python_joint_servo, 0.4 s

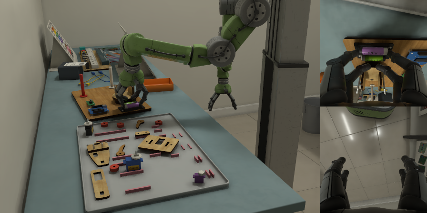R joints 92 -14 25 45 162 66 62, 71 -458 601, 0 0 -100, 99 13 0, 126, tips 18 -74 147, 18 74 147, -18 74 147, -18 -74 147. L joints 4 -8 34 77 159 117 -13, 505 146 868, 15 -30 -94, 89 45 -1, 59, tips 18 37 147, 18 -38 147, -18 -14 142, -18 14 142. Torso joints 788. Base. Camera 284 1371 1314, 8 -93 -36, -100 -7 -3
right.servo_j([1.611, -0.239, 0.431, 0.788, 2.829, 1.151, 1.085])
right.gripper.move(0.126)
right.move_thumb(0.018, -0.074, 0.147)
right.move_index(0.018, 0.074, 0.147)
right.move_middle(-0.018, 0.074, 0.147)
right.move_ring(-0.018, -0.074, 0.147)
left.servo_j([0.067, -0.137, 0.588, 1.345, 2.782, 2.035, -0.229])
left.gripper.move(0.059)
left.move_thumb(0.018, 0.037, 0.147)
left.move_index(0.018, -0.038, 0.147)
left.move_middle(-0.018, -0.014, 0.142)
left.move_ring(-0.018, 0.014, 0.142)
torso.move(0.788)
base.move(0.000, 0.000, 0.000)

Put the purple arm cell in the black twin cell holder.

left.servo_j([0.067, -0.135, 0.580, 1.342, 2.788, 2.023, -0.225])
left.gripper.move(0.060)
left.move_thumb(0.018, 0.038, 0.147)
left.move_index(0.018, -0.039, 0.147)
left.move_middle(-0.018, -0.015, 0.142)
left.move_ring(-0.018, 0.015, 0.142)
